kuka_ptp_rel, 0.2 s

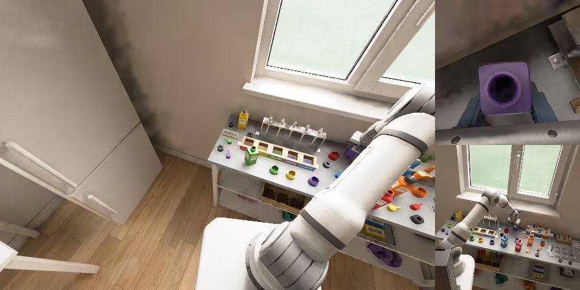R joints 42 51 87 11 17 -17, 590 -462 65, 35 -24 -91, -57 -82 0, 46. Torso joints 526. Base. Camera -1 158 750, 61 7 -79, 12 -99 0

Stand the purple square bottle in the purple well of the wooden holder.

PTP_REL {A1 1.31, A2 -4.13, A3 5.39, A4 13.02, A5 0.72, A6 -21.12}
GRIP(40.7)
